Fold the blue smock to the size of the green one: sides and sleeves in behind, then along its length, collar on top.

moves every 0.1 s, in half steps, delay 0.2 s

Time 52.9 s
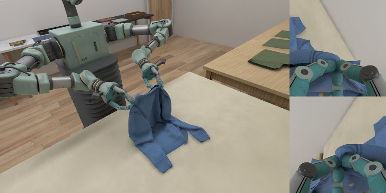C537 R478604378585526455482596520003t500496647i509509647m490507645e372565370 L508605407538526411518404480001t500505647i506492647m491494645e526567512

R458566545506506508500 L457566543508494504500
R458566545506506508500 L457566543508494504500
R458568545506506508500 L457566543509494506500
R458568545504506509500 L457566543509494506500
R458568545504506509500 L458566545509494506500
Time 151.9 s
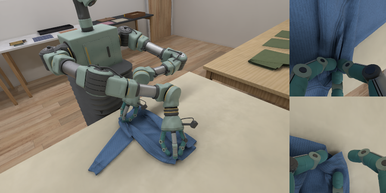C537 R519643343500577436411471465037t500473646i523513646m477513646e452573374 L463645396456581461482449416003t500508647i509494646m491494647e539600466

R499458523512512489500
R493454517516520481500
R488450511521526475500
R483446507523530474500
R481440504525530472500
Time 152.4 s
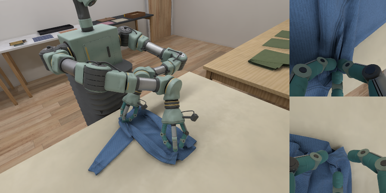C537 R519636347501581441407479470036t500474646i523513647m478513646e452568373 L463645396456581460482449416003t500508647i509494646m491494647e539600466

R477438502523530474500
R481452501518522480500
hold
hold
hold
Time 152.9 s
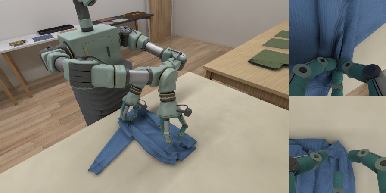C537 R516627348506588453401499486036t500474646i523513647m478513646e445560367 L463645396457581461482449416003t500508647i509494646m491494647e540600466

hold
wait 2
R494498499
R493498497
hold
hold
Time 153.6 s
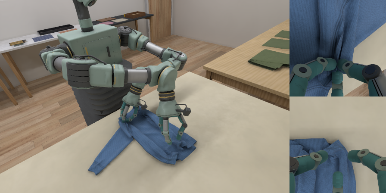C537 R516626348506588454401500487036t500474646i523513647m478513646e444559366 L463645396457581461482449416003t500508647i509494646m491494647e540600466

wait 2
R494496499502502499500
R489494495503506498500
R479490491506514495500
R468488486508522494500e483486487
R453486479513532491500
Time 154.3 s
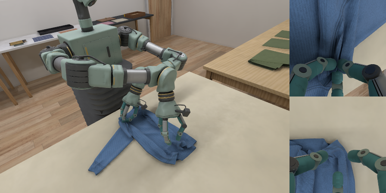C537 R515626348506589454401500488036t500474646i523513647m478513646e443559365 L463645396457581461482449416003t500508647i509494646m491494647e539600466

R443484475516538488500
R436484472519544486500
R433486472519546486500
R433488472519548486500
R434488473519548486500
